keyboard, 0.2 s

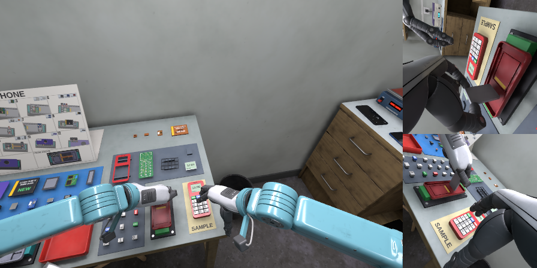R 35 547 228, -17 98 -7, -63 -6 77, 96, tips 15 -12 123, 21 106 124, 4 106 125. L -133 568 307, -10 80 58, -99 -3 -14, 18, tips 17 -23 107, 17 -67 108, 6 -45 62. Base. Camera 1455, 0 71 71, 100 0 0

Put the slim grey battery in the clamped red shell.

L> f1 s1 i2 e1 x15
